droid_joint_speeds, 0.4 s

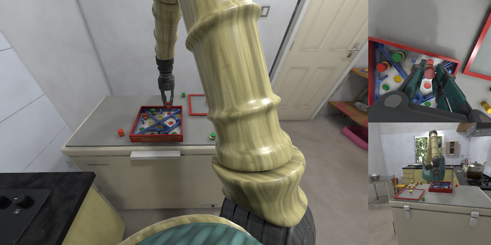R joints 150 5 -23 105 10 -46 14, 685 -459 962, 0 0 -100, -69 -72 0, 24. Torso joints 528. Base. Head -43 40. Camera 113 -58 1386, 57 -52 -64, -68 -74 0

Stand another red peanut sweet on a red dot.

[-0.01, 0.01, 0.00, 0.00, 0.00, 0.01, 0.00, 0.81, 0.000, 0.000, 0.000, 0.000, 0.00, 0.00]
